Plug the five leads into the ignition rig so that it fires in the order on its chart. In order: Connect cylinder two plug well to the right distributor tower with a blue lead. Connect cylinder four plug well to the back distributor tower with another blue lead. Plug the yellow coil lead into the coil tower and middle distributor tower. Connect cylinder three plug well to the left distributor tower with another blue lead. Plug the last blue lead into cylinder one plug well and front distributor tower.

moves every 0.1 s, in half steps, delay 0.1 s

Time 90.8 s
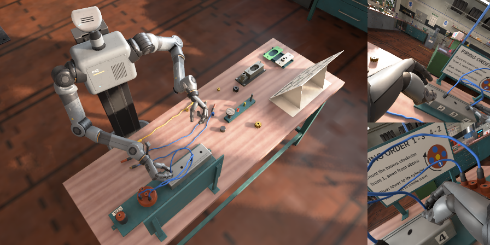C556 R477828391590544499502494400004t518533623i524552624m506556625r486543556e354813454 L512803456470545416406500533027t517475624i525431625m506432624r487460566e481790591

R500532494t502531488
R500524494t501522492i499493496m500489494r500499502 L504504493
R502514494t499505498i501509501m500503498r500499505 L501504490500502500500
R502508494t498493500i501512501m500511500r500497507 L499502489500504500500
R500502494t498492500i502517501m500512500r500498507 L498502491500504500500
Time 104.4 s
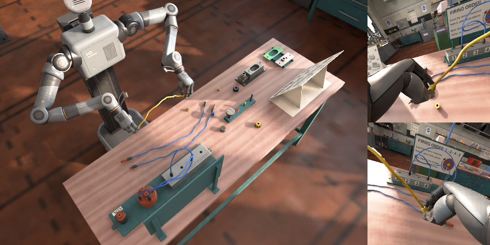C556 R429816454542591504542484411008t514530624i524556626m506554624r486543556e311782452 L495814508490591460418515555009t514471624i524445625m506446624r487458557e473760631

R483480477518506471500 L472484471472496521500e486542504
R481480476518504471500 L472486471474496522500e486546501
R479480475518504471500 L471486470474494522500
R479482472519506469500e450486525 L469486469474494522500
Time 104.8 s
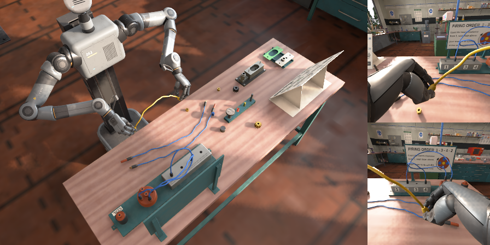C556 R426811449561578514536488407008t514530624i524556626m506554624r486543556e299778456 L488810501477578442413511549009t514471624i524445625m506446624r487458557e471768631

R479484472519506469500t504521493i499486495 L469486469474496522500
R479484475518504471500t504520494i499487495m500495497 L471488470474496522500
R481484476516504475500 L472488471475496521500
R484488480515506476500 L475490475479496518500
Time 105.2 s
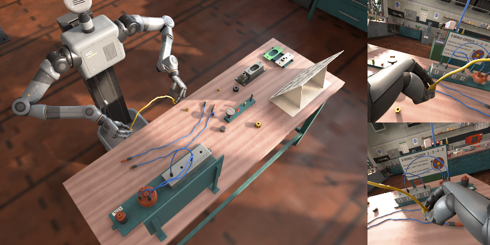C556 R421806443577560521531495405008t514530624i524556626m506554624r486543556e288777463 L482806494467560427410505544009t514471624i524445625m506446624r487458557e466781630

R486490483513504480500 L477492479482496516500
R490492485509502484500 L482494483485496510500
R494492490507502488500 L486494488489498508500
R497496496 L494498494494500506500
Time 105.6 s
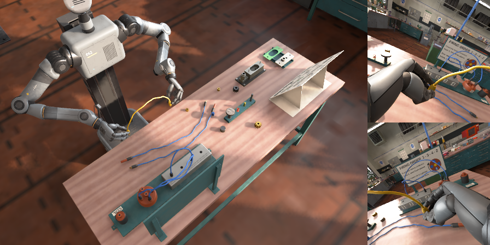C556 R419804440585547524528499404008t514530624i524556626m506554624r486543556e284780469 L477804490464547420409501541009t514471624i524445625m506446624r487458557e459793627

L498500499
hold
hold
L502500501 B501500498
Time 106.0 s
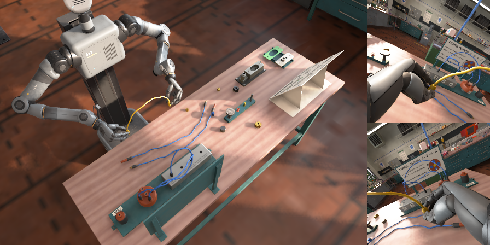C556 R419803440586546524528500404008t514530624i524556626m506554624r486543556e283781470 L477803489463545419409500542009t514471624i524445625m506446624r487458557e458794627

B510500489
L500500500 B525499473
B539499460
R505508485 L505508485m500505498r500499499 B547499457
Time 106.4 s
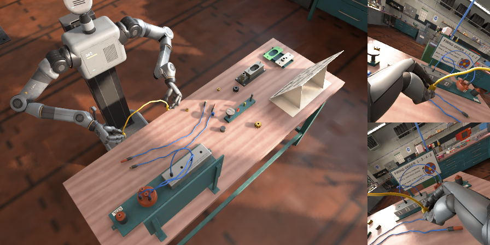C556 R413802432587546518520499402008t514530624i524556626m506554624r486543556e282782470 L475802477457545422412500548009t514471624i524445625m506446624r487458557e465794618

B547499457
B540499461
B526500475
B510501492
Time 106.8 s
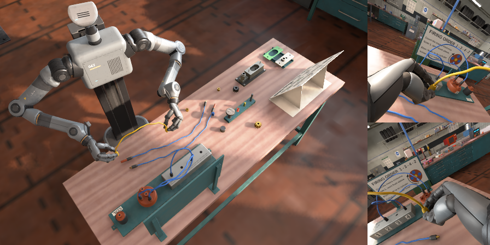C556 R407804407589546506507500400008t514530624i524556626m506554624r486543556e280781467 L474804444447546429420499560009t514471624i524445625m506446624r486457556e483794586

R499494512 L496494513
hold
hold
hold
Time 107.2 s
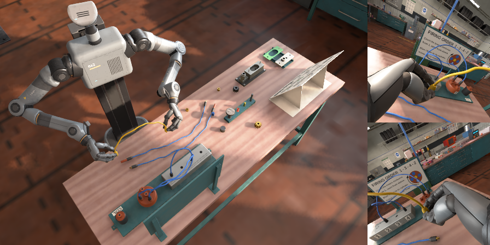C556 R407803409589546506507499400008t514530624i524556626m506554624r486543556e281782465 L474803445447545428420500559009t514471623i524445625m506446624r486457556e484794583

hold
R498500499
hold
Rt505519494i499486494m500495498
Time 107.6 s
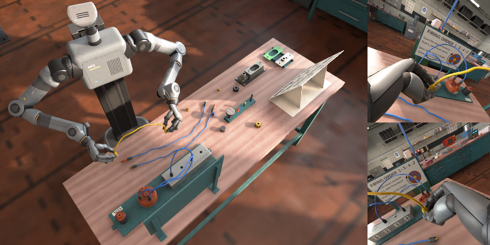C556 R407804407589546506507500400008t514530624i524556626m506554624r486543556e281782466 L473804444447545429420500560009t514471624i524445625m506446624r486457556e484794582

hold
B500500500
R499500496 L497500495
R495498480 L489500482500498500500
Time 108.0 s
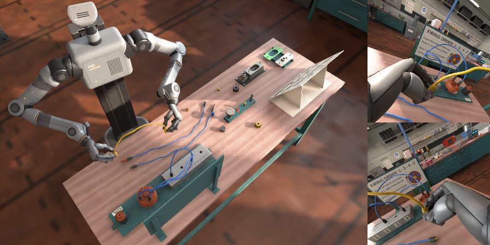C556 R407804407589546506507500400008t514530624i524556626m506554624r486543556e281782466 L473804444447545429420500560009t514471623i524445625m506446624r486457556e484794582

R491498460 L478500462500494500500
R486500440500502500500 L467500442499490498500
R484502427498504499500 L458500429499490498500
R481502415 L453500419500488500500e465552404
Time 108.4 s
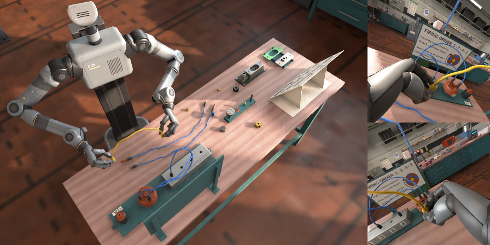C556 R405803400589546505506499400008t514530624i524556626m506554624r486543556e281779463 L469804436450545426417500556009t514471623i524445625m506446624r486457556e481802573

R479500406498504499500 L449500412501486498500e460544395
R478498404t505521494 L445498409499486498500t505481494i499513495e450538392
R477498401t506523492i499484494m500494497 L445498409498488499500t505478493i499514494m500506496e445528394
R477498401500504500500t506525491i499483493m500493496 L445500409499488498500t505476492i499515494m500508496e445516396
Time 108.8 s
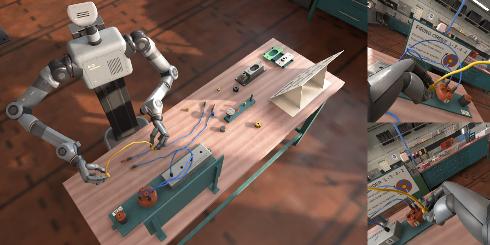C556 R400804377589545503504498400008t514530624i524556626m506554624r486543556e285776455 L457804415459545421412501547009t515471623i524445625m506446624r486457556e472812550

R481500403498504499500t506526491i499482493 L445500409499486498500t505475492i499516494e446504399
R490504405498504499500m500492496 L450502408500486500500e454490401
R501506411 L462504410500488500500i499517493e476472405
R521510427 L484510418499490498500e498462420
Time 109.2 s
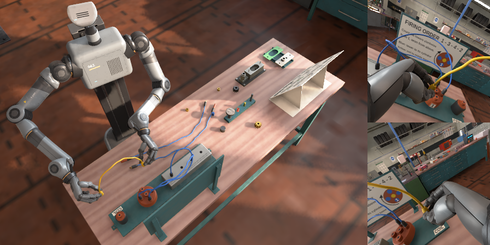C556 R397804355589545501502498400008t514531624i524556626m506554624r486543556e292770445 L446804394467546417408502538008t514470623i524444626m506446624r486457556e460813528

R538514442 L507516427e511460434
R546518457499502502500 L523518436500496500500e516460446
R547516466 L528518446e517460455
R541514473498502499500 L528516454e510468465
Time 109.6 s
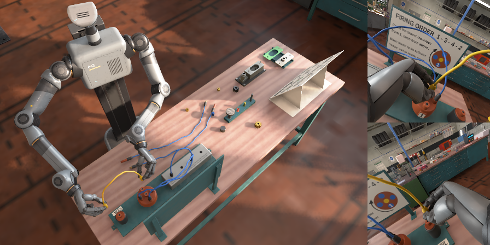C556 R405808343589546501502498400008t514531624i524556626m506554624r486543556e305769436 L447807377471546416406503534008t514470623i524445626m506446624r486457556e461805512

R532512476 L525514464e500478473
R524510482500502500500 L519510472500498500500e494484479
R518506489t505519494i499485494m500496498 L512508481t505480494i499515494m500507497e494490484
R508504494 L505504491t505483495i499513495m500505497
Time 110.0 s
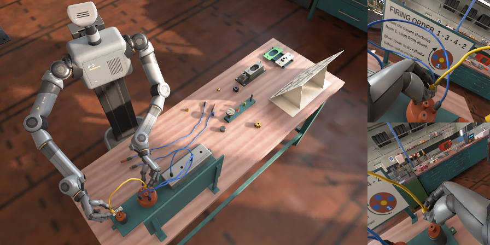C556 R412810338589545500501497400008t514531624i524556626m506554624r486543556e316771432 L451810369472546416406503533008t514470623i524445626m506446624r486457556e461799505

R502500499
hold
R499498502 Lm500505498
hold
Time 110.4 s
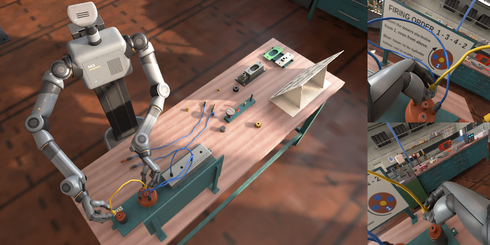C556 R413811337589545500501497400008t514530624i524556626m506555624r486543556e318772432 L452811369472546416406503533009t515471624i524445626m506446624r486457556e461798504

hold
R500500500 L500500500
R503506503 L497506497499500502500
R508516507502500501500 L492514493501500504500
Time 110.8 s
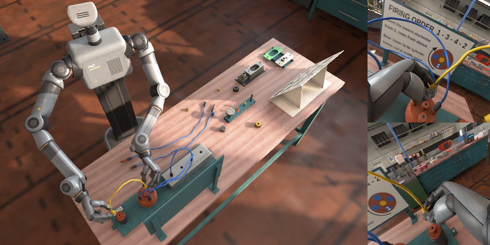C556 R413811337589545499501497400008t514530624i524556626m506555624r486543556e317772432 L452811369472546416406503533009t515471624i524445626m506446624r486457556e461798504

R512524508 L490520491
R514528508502500499500 L491524489501500504500
R508532507 L493530494
R503532503 L496530499
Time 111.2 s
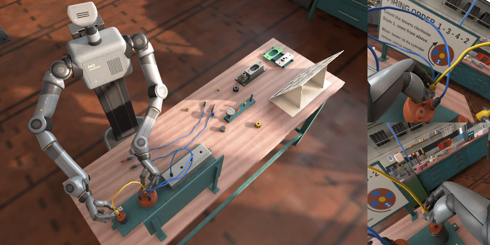C556 R415816339589545500501499400008t514530624i524556626m506555624r486543556e319775433 L450816366470545416406499533009t515471624i524445626m506446624r486457556e458798502

R499526502 L499524502502500501500
R499518502 L500516500
R500512500 L500512500
R502510501 L500508500
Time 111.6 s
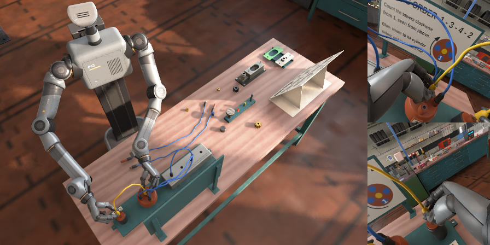C556 R415822339589545500501499400008t514530624i524556626m506555624r486543556e322779434 L449821366470546416406499533009t515471624i524445626m506446624r486457556e456799502

R500508500 L500506500
R500506500 L500508500
R500504500 L500506500t503482495m500504498
Rt506520494i499484493 Lt503481494i499514494
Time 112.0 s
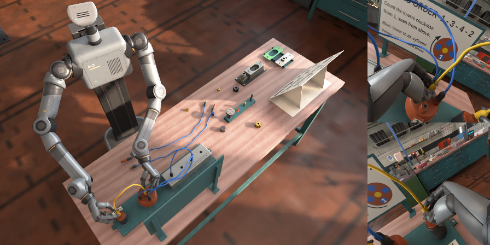C556 R415823339589545500501499400008t514531624i524556626m506555624r486543556e323780434 L449822366470546416406499533009t515471624i524445626m506446624r486457556e455799502

Rt506522493i499483493m500494498 Lt503479493i499516493m500506497
Rt506525491i498482492m500493497 Lt504477492i499517493
Ri498481492 Lt504476492m500507496
R502506501 L501506498
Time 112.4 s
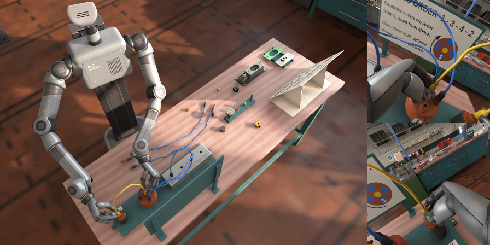C556 R415823339589545500501498400008t514531624i524556626m506554624r486543556e323780434 L449822366470546416406499533008t515470623i524445626m506446624r486457556e456799502

R502510501t506525491 L501510498
R500512500 L500512500
R500514500 L502514501
R502516501 L502518499
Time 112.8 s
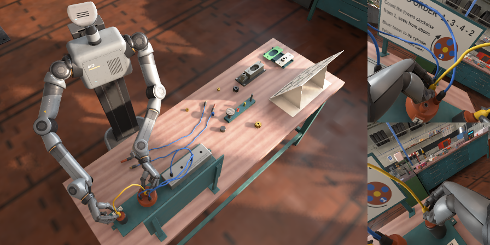C556 R415824339590544500501498400008t514531624i524556626m506555625r486543556e323781434 L449823367470545416406499533008t515470624i524445626m506446624r486457556e455799502

R502518501501500502500 L501520498
hold
hold
R500512500
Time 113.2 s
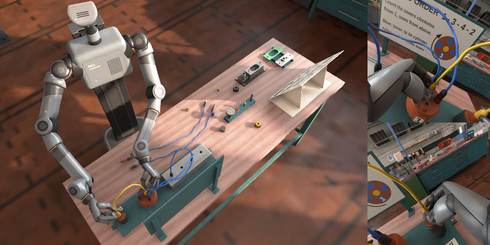C556 R415825339589545500501498400008t514531624i524556626m506555625r486543556e324781434 L449824367470545416406499533008t515470623i524445626m506446624r486457556e455799502

hold
Rt504518494i499485494m500494497 Lt503482495i499513495m500506498
R500506500t501506498i500495498m500498499 L501506498t501494498i500505498m500502499
R500502500t500499500i500501500m500501500 L501502498t500501500i500499500m500499500
R501500498t500499500i500501500m500501500 L501500498t500501500i500499500m500498500
Rt500498500i500501500m500502500 Lt500501500i500498500m500497500
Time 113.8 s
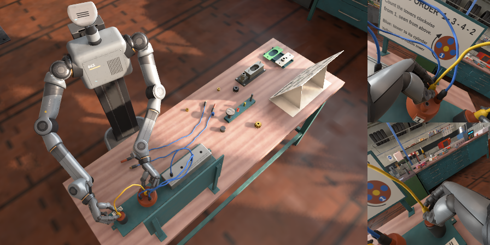C556 R415825339589545500501499400010t514530623i524558626m506556625r486543556e324781434 L449824367470545416406499533010t515471623i524443626m506446624r486457556e455799502

R500498500t500498500i500502500m500503500 Lt500502500i500498500m500497500
Rt501495500i501506499m500508500r500499502 L502500501t501505500i501492500m500493500r500501502
R492498500t502492500i501514499m500512500r500499505 L504498507t501510500i501486500m500487501r500501505
R485496500t502493500i501512499m500512500r500499505 L505496518t501508500i501488499m500488500r500501505e518506516
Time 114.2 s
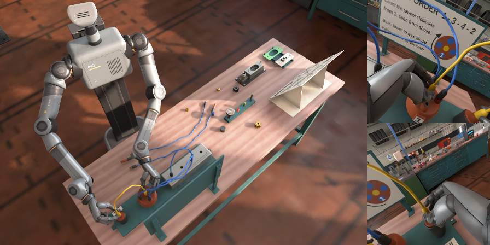C556 R415825339589545500501499400017t514527624i525561626m506560625r486543557e323781434 L449824366470546416406499533017t515474624i525440626m506441624r486457556e455800502

R479494502t502497500i501507499m500507500r500499505 L504492528t501502500i501494499m500492500r500501505
R472492504t501501500i500501500r500499505 L502490536t501498500r500501505
R466490511r500499504 L492484550t501497500r500501505
R459486519i500499500r500499503 L478478562
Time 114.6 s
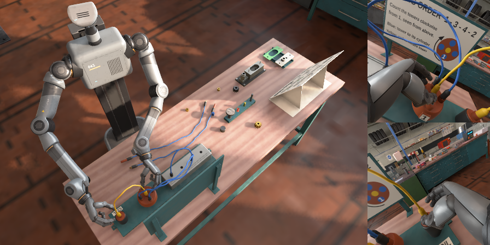C556 R411824339589545500501499400033t516521624i526572625m506571625r487541563e319780435 L450823372470546416406499533034t516480624i526429625m506429625r487459563e459802507

R450482535 L476476574502500499500e525526557
R446476549499500502500 L483474585509500498500t500499500e529520558
R455472562497498510500 L505478591516498496500e533514560
R472472569495496517500 L527482591521496492500e537508559
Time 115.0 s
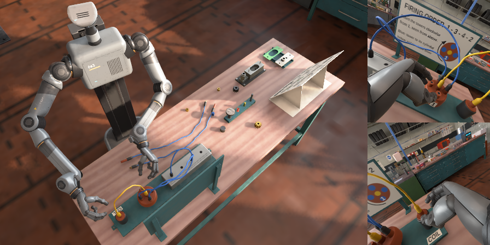C556 R400820346589546500500499400032t517522624i526571625m506571625r487540566e305778440 L446818388471549418405499533033t517478624i526429625m506429625r487459566e464808520

R491478566493496523500 L544486590524496490500e542500556
R507482560492494527500 L554488587528496491500e543494552
R517486557492494529500e478448496 L556490585529496492500e540490549
R520488554493496529500e488448490 L557492583528496489500e538486549
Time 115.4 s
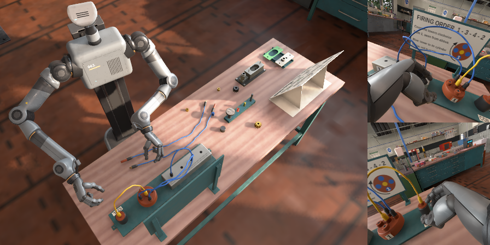C556 R396815361580560499504494400032t517523624i526571625m506571625r487540566e293771445 L455815409477564427404499530032t517478624i526429625m506429625r487459566e473808532

R518490551493496529500e495454490 L559492584528496489500e538482547
R520492552491494531500 L561492584530496490500e536482546
R520492554491494531500 L559494584530496490500e532480547
R520494554493496529500 L559496582528494491500e530478548
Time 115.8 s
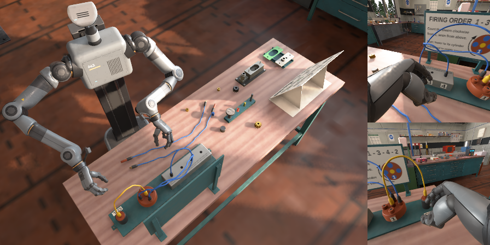C556 R400814372564577497509488401032t517523624i526571625m506571625r487540566e291762444 L468814428484579441404501527032t517478624i526429625m506429625r487459566e481805544

R520496554493496529500 L559496584528494491500e530476548
R522496554492494529500 L559496584530496490500e527474550
R522496554492494529500 L561498583530496490500e523472550
R524498555493496531500 L561498583528494489500e522468552
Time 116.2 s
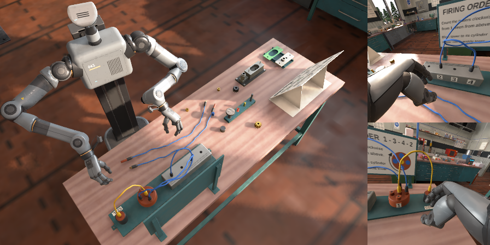C556 R404813384546589493515485402032t517523624i526571625m506571625r487540566e294758441 L480813447492591458403502524032t517478624i526429625m506429625r487459566e487800555

R522502554493496531500 L559500584528494489500e520468554
R522504554492496529500 L559502584528496489500e517466555
R522506554492496529500 L559504584528496491500e513464554
R522506552492496529500 L557506583528494491500e510462553
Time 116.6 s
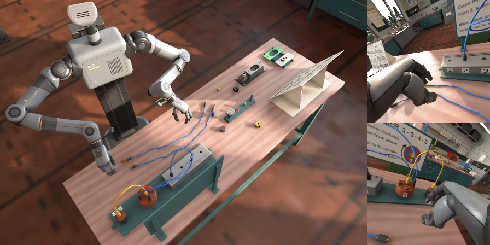C556 R408814396525596488522483404032t517523624i526571625m506571625r487540566e300759437 L494814466500598478402505521032t517478624i526429625m506429625r487459566e491793567

R520510552493496531500 L557508583528494489500
R520512552493496531500 L557510581528496489500
R520516552492496529500 L557512581530496490500
R521518550492496529500 L557514583530496490500
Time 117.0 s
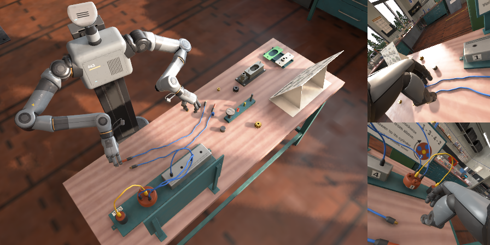C556 R411816408503598482529482406032t517523624i526571625m506571625r487540566e312763431 L507815485508600499402508519032t517478624i526429625m506429625r487459566e493784580

R519522547492496529500 L555518581528496491500e497454545
R519528547491496531500 L556522581528494491500
R518536547492496529500e574520495 L553528576528494489500
R515544542494496527500 L547536568526496489500
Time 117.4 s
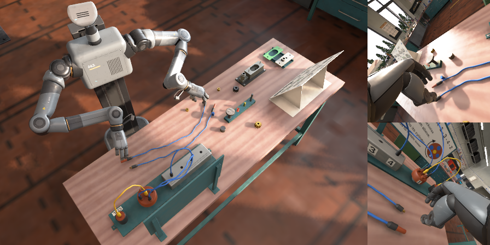C556 R415820418482595475535483408032t517523624i526571625m506571625r487540566e327769429 L519819504514597521402510517032t517478624i526429625m506429625r487459566e492775590

R511548526496496522500 L536544554523498492500
R506548514495498515500 L525548536519498493500
R501544504497500510500 L512548516512498495500
R500538500498500506500 L501544502507498496500
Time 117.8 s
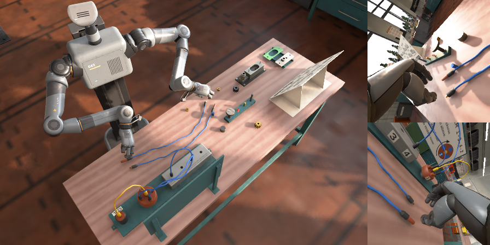C556 R417830425467590470540485410032t517523624i526571625m506571625r487540566e339774429 L528829517519591538402514517032t517478624i526429625m506429625r487459566e491772593

R500530500 L498536499505500497500
R500522500499498502500 L498526499502500499500e503510488
R500510500e507496498 L498514499
R500502500e503492497 L499502498500500500500
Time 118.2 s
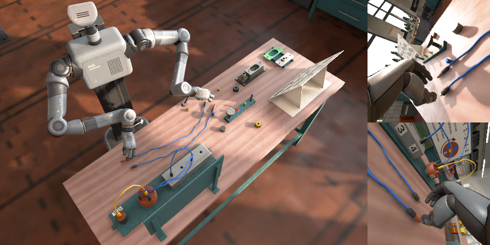C556 R417837425464588469541485410032t517523624i526571625m506571625r487540566e341777431 L528837517521588542403515517032t517478624i526429625m506429625r487459566e492776590

L500500500
hold
hold
Re488530513
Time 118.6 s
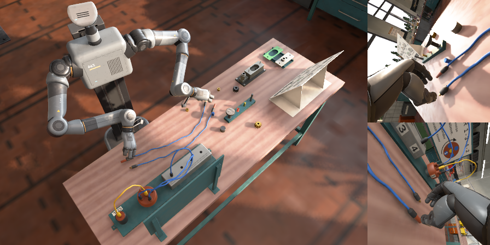C556 R417838425464588469542485410032t517523624i526571625m506571625r487540566e341776430 L528837517521588542403515517032t517478624i526429625m506429625r487459566e492776590

R499500502e479560529
Re477568537
Re482566541
Re485564544
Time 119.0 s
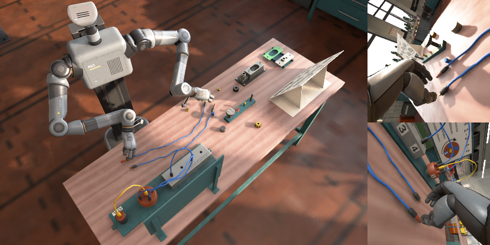C556 R417838425464588469541485410032t517523624i526571625m506571625r487540566e337786435 L529837517521588542403515517032t517478624i526429625m506429625r487459566e492775590

R500502500e488560549
Re491558552
Re494550548
hold
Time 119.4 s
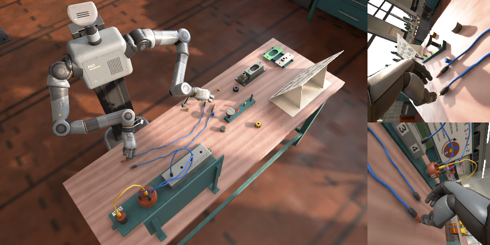C556 R417838425464588469541485410032t517523624i526571625m506571625r487540566e335799446 L529837517521588542403515517032t517478624i526429625m506429625r487459566e492775590

R499500502500500500500
R500500500
hold
hold
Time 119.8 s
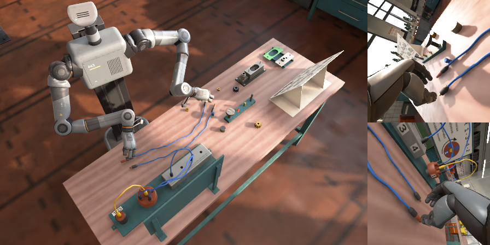C556 R417838425464588469541485410032t517523624i526571625m506571625r487540566e334803449 L529837517521588542403515517032t517478624i526429625m506429625r487459566e492776590

R499512502t500495500i500505500m500505500 L498510499t500505500i500495500m500495500
R499524504i501506500m500506500 L496522499
R499532504t500495500 L499530498502500501500m500496500
R499536504 L499534498t500502500m500498500
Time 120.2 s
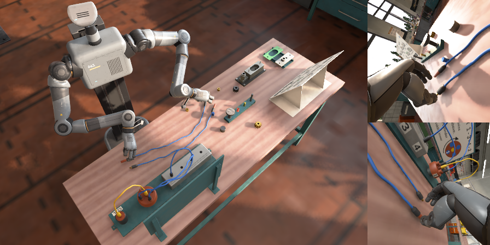C556 R417841425464588469541485410040t516519624i526576625m506576625r487540566e334803450 L528840517521588542403515517040t517481624i526424625m506425625r487459566e491777589

R499534504500498500500 L498532499
R499528502 L498526501
R500518500 L500518500
R500512500 L500512500
